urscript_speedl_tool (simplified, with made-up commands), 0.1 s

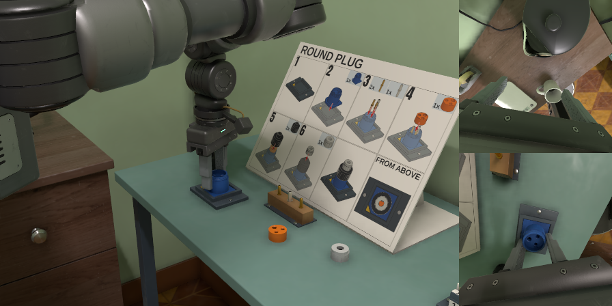R -41 467 979, 0 100 0, -52 0 -85, 41. L -650 226 1140, 0 100 0, 91 0 -42, 110. Base. Camera 502, -1 39 92, 100 2 0

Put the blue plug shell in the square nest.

right: speedl(in_tool([-0.004, -0.002, 0.005, 0.00, 0.00, 0.00]), a=5)
right: rq_move(131)
left: speedl(in_tool([0.000, 0.000, 0.000, 0.00, 0.00, 0.00]), a=5)
left: rq_move(0)
set_base([0.000, 0.000, 0.00])
